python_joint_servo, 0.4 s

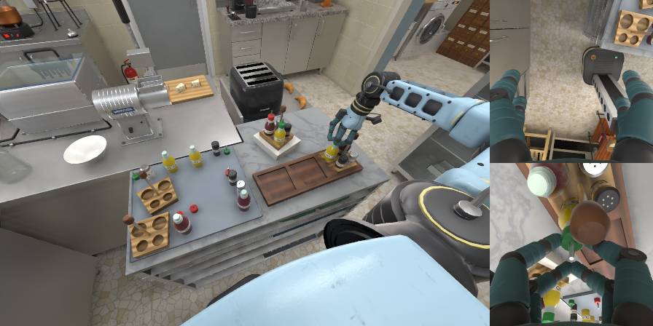R joints 86 99 -96 88 -80 75 21, 370 -571 137, 12 13 -98, -82 57 -3, 20, tips 19 -17 130, 19 19 131, -19 5 126, -19 -5 126. L joints 10 120 7 116 -56 92 -64, 357 359 356, 0 0 -100, 0 -100 0, 112, tips 19 66 131, 19 -66 131, -19 -66 131, -19 66 131. Torso joints 801. Base. Head -30 52. Camera 117 -38 614, 53 -31 -79, -50 -87 0
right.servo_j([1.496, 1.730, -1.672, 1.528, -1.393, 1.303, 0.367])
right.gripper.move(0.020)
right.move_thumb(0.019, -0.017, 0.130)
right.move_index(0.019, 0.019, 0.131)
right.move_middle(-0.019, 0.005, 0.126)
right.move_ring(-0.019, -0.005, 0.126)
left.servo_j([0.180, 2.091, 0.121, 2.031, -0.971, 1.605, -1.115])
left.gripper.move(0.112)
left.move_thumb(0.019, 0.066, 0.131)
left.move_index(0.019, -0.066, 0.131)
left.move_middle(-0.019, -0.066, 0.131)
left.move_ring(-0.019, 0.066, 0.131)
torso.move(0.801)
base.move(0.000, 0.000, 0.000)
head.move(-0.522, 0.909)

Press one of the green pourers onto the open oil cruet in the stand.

right.servo_j([1.480, 1.719, -1.693, 1.515, -1.384, 1.268, 0.358])
right.gripper.move(0.003)
right.move_thumb(0.019, 0.023, 0.099)
right.move_index(0.019, -0.036, 0.074)
right.move_middle(-0.019, -0.035, 0.082)
right.move_ring(-0.019, 0.035, 0.082)
left.servo_j([0.176, 2.093, 0.125, 2.031, -0.970, 1.604, -1.115])
head.move(-0.521, 0.908)
